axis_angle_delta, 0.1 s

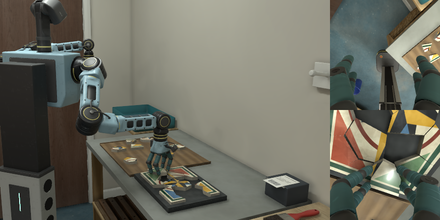R 88 -543 44, 0 0 -100, -93 36 0, 41, tips 19 -29 130, 19 28 130, -19 36 131, -19 -36 131. L 511 54 326, 0 0 -100, 0 -100 0, 112, tips 19 66 131, 19 -66 131, -19 -66 131, -19 66 131. Base. Camera -1296 -1051 636, 92 33 -22, 34 -94 2

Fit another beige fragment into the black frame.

right position: -0.1 0.0 0.0; gripper: 2.6; thumb: 0.0 0.1 0.0; index: 0.0 -0.2 0.0; middle: 0.0 -0.5 0.0; ring: 0.0 0.5 0.0
left position: 0.0 0.0 0.0; rotation: -0.76 -0.65 0.07 0.1
base: 0.0 0.0 0.0
